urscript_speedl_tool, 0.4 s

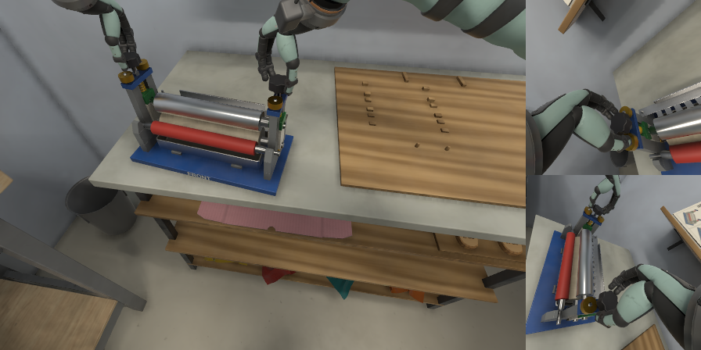R 23 206 356, 1 100 -3, -55 3 83, 41, tips 12 12 105, 18 66 105, 4 66 105. L -245 206 435, -3 100 -3, 15 -2 -99, 41, tips 13 -13 104, 18 -67 105, 4 -66 105. Base. Head 0 34. Camera 401, 0 78 62, 100 0 0

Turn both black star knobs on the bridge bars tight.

speedl(in_tool([-0.004, -0.004, 0.001, 0.01, -0.06, -1.75]), a=5) # right
rq_move(124) # right
set_thumb([0.000, 0.000, 0.000]) # right
set_index([0.000, 0.000, 0.000]) # right
set_middle([0.000, 0.000, 0.000]) # right
speedl(in_tool([0.002, -0.001, 0.000, -0.05, 0.04, -1.75]), a=5) # left
rq_move(126) # left
set_thumb([0.000, 0.000, 0.000]) # left
set_index([0.000, 0.000, 0.000]) # left
set_middle([0.000, 0.000, 0.000]) # left
set_base([0.000, 0.000, 0.000])
set_head([0.00, 0.00])
